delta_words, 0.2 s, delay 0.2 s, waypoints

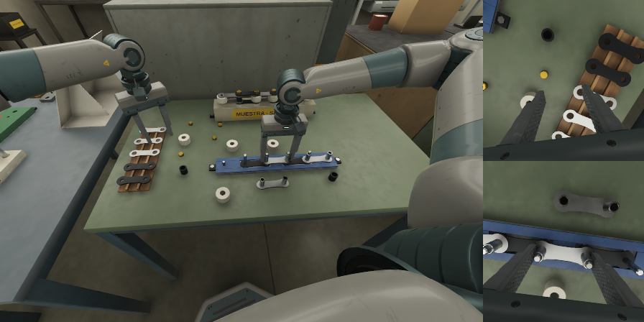R 127 491 447, 0 100 0, -100 0 -7, 92. L -281 425 486, 0 100 0, -81 0 -59, 63. Camera 534, 0 75 66, 100 0 0

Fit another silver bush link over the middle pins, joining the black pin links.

R down 6 tipaway 0 close 12 L right 0 tipaway 0
